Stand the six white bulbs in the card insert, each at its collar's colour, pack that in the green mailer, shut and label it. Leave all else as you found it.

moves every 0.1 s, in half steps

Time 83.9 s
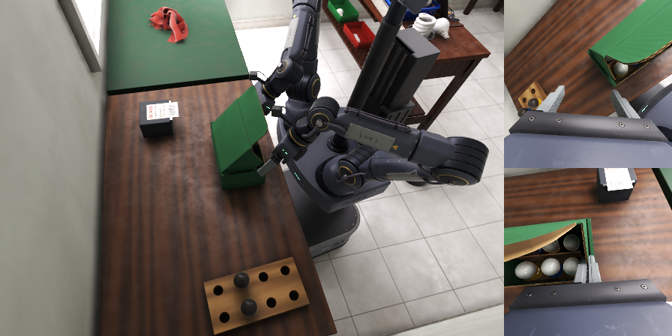C556 R496709445438577486479501598002e549629521 L515687379451587495550532580092e615636353

L462480504463568478508
L458482528465566481500
L457486558468560483500
L457492593478544486500
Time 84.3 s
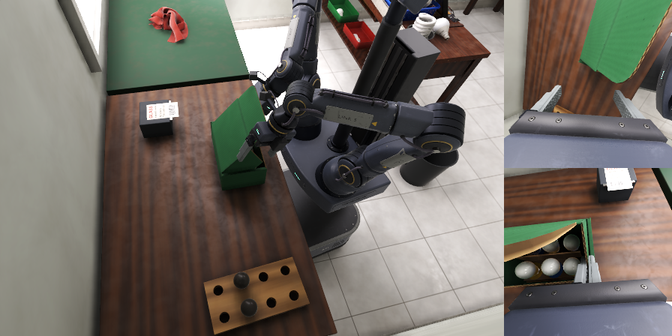C556 R496709445438577486479501598002e549629521 L506683385463593494585537538100e603626369

L463500617486526492500
L463506617493516497500e446482594
L463508595496510498500
L466508566498506499500
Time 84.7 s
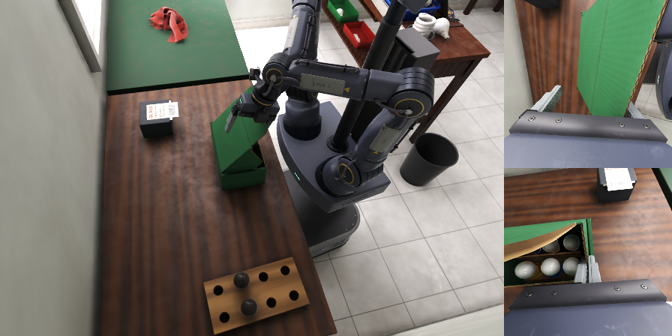C556 R496709445438577486478501598002e549629521 L497684408466594492591535522100e591622389

L473510539
L491516518501500503500
R500500500500500500516 L506520507500500504500
L511512500
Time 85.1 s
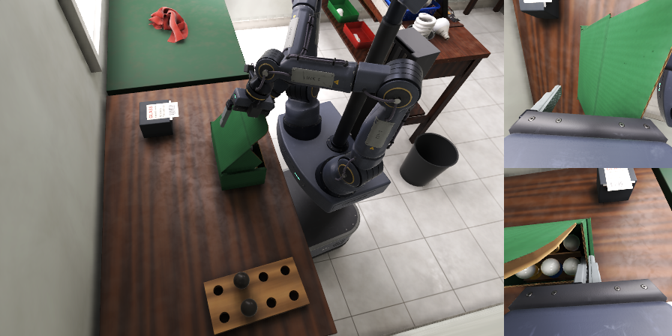C556 R496709445438577486478501598002e549629521 L494687414465593492591536521100e588622393

hold
R503500499498500499500 L501502498
hold
hold
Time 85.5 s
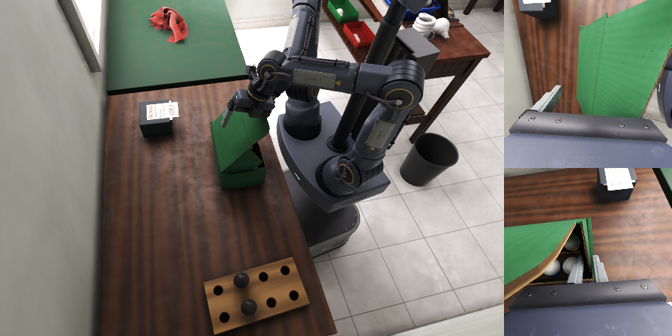C556 R496709445438577485478501598018e549629521 L495688414465593492591536521100e588622393

R500498500
hold
hold
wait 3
R499500497
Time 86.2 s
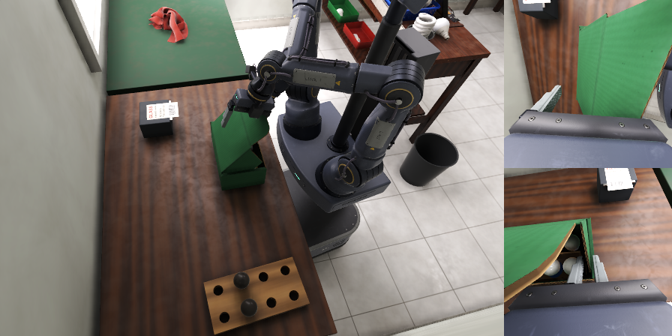C556 R496709445438577485478501598018e549629521 L495688414465593492591536521100e588622393

hold
R500500500
hold
hold
R508490501
